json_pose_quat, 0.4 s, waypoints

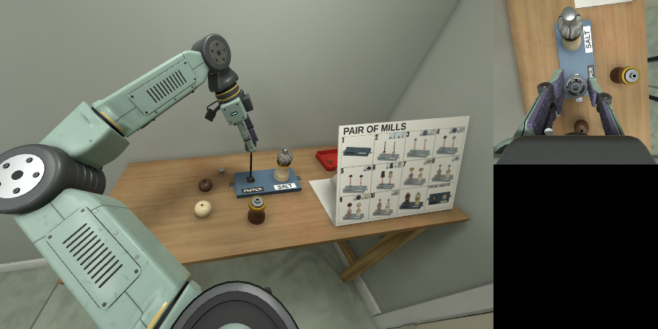R 666 -95 1052, -5 -37 -93, -99 13 0, 35. Base. Head -9 41. Camera 238 -13 1339, 74 -12 -66, -16 -99 0
{"arm": {"position": [0.666, -0.095, 1.052], "rotation": [0.143, 0.646, -0.739, 0.126], "gripper": 0.035}, "base": [0.000, 0.000, 0.000], "head": [-0.160, 0.721]}

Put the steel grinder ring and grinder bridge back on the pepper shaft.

{"arm": {"position": [0.663, -0.097, 0.968], "rotation": [0.145, 0.642, -0.742, 0.125], "gripper": 0.026}, "head": [-0.159, 0.720]}
